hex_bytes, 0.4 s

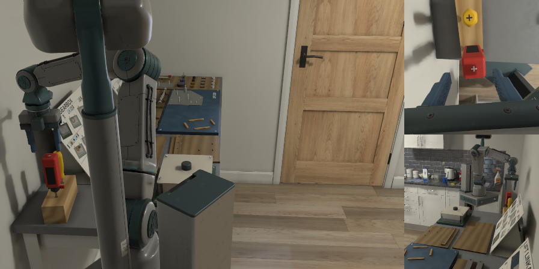R -482 585 1109, 1 100 0, 100 -1 9, 64. Base. Camera 842, 0 44 90, 100 -1 0

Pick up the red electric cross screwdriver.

80482CA3B8007FF81E69E800800800
